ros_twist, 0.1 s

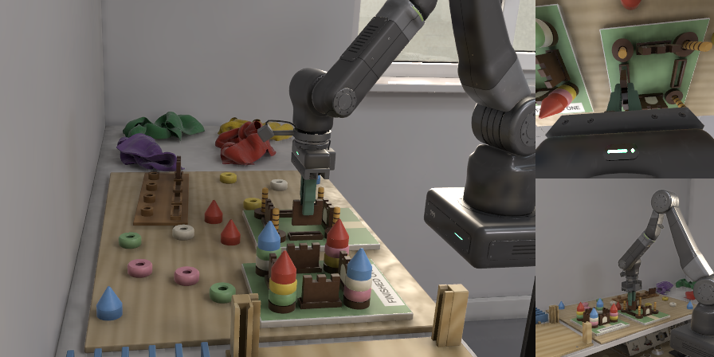R 496 60 909, 0 -1 -100, 1 -100 1, 10. Base. Camera 796 1190 1339, -18 -93 -31, -98 18 4

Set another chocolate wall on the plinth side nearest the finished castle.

twist: {linear: {x: -0.008, y: -0.001, z: -0.021}, angular: {x: 0.00, y: 0.00, z: 0.00}}
gripper: {position: 0.009}
cmd_vel: {linear: {x: 0.000, y: 0.000}, angular: {z: 0.00}}
